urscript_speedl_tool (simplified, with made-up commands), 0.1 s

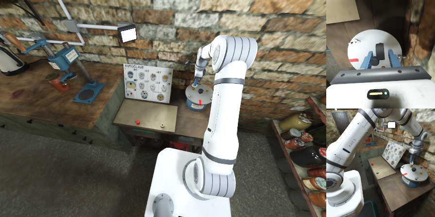R 248 569 653, 0 100 0, 20 0 98, 43. Camera 789, 0 82 58, 100 0 0

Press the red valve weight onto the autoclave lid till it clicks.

speedl(in_tool([0.058, -0.050, -0.090, -0.01, 0.00, -0.08]), a=5)
rq_move(148)
